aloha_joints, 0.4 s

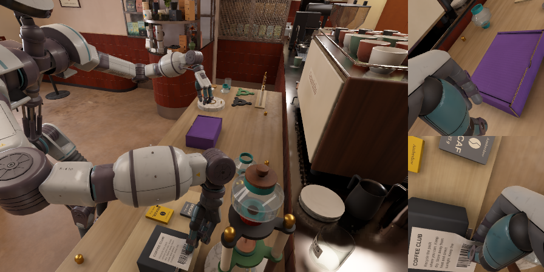R joints 96 42 -78 67 60 -98 -36, 788 -468 89, -34 -78 -53, 36 41 -84, 0, tips 21 48 153, 25 64 154, 9 56 79. L joints 56 54 -19 100 77 -78 -24, 712 378 153, 1 0 -100, -69 72 -1, 25, tips 21 -35 153, 29 -81 155, 6 -81 155. Torso joints 482. Base. Camera 853 -775 693, -9 82 -57, 99 12 1
[0.970, 0.942, -0.324, 1.745, 1.346, -1.363, -0.424, 0.21, 0.021, -0.035, 0.153, 0.029, -0.081, 0.155, 0.006, -0.081, 0.155, 1.677, 0.727, -1.367, 1.170, 1.041, -1.709, -0.626, 0.00, 0.021, 0.048, 0.153, 0.025, 0.064, 0.154, 0.009, 0.056, 0.079, 0.482, 0.000, 0.000, 0.000]

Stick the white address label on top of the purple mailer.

[0.967, 0.942, -0.324, 1.743, 1.346, -1.361, -0.426, 0.21, 0.022, -0.035, 0.153, 0.029, -0.081, 0.155, 0.006, -0.081, 0.155, 1.704, 0.733, -1.377, 1.182, 1.059, -1.728, -0.626, 0.00, 0.023, 0.056, 0.151, 0.026, 0.060, 0.152, 0.009, 0.056, 0.078, 0.483, 0.000, 0.000, 0.000]
